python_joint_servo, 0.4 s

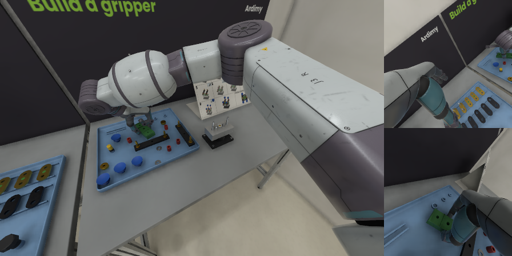R joints 133 7 -108 91 75 -102 138, 748 86 29, 1 -2 -100, 55 -83 2, 22, tips 21 28 153, 22 88 155, 9 54 89. L joints 44 81 37 116 88 -104 21, 505 547 357, 0 0 -100, -100 0 0, 119, tips 21 14 152, 30 -130 154, 6 -130 154. Torso joints 368. Base. Head -15 42. Camera 237 -21 445, 72 -19 -67, -26 -97 0
right.servo_j([2.314, 0.127, -1.886, 1.586, 1.310, -1.780, 2.409])
right.gripper.move(0.022)
right.move_thumb(0.021, 0.028, 0.153)
right.move_index(0.022, 0.088, 0.155)
right.move_middle(0.009, 0.054, 0.089)
left.servo_j([0.763, 1.417, 0.650, 2.020, 1.532, -1.814, 0.364])
left.gripper.move(0.119)
left.move_thumb(0.021, 0.014, 0.152)
left.move_index(0.030, -0.130, 0.154)
left.move_middle(0.006, -0.130, 0.154)
torso.move(0.368)
base.move(0.000, 0.000, 0.000)
head.move(-0.260, 0.728)

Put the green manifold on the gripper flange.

right.servo_j([2.360, 0.174, -1.875, 1.653, 1.317, -1.776, 2.366])
right.gripper.move(0.007)
right.move_thumb(0.022, 0.043, 0.150)
right.move_index(0.024, 0.074, 0.152)
right.move_middle(0.009, 0.054, 0.083)
left.servo_j([0.763, 1.416, 0.651, 2.024, 1.532, -1.816, 0.367])
torso.move(0.369)
head.move(-0.258, 0.727)
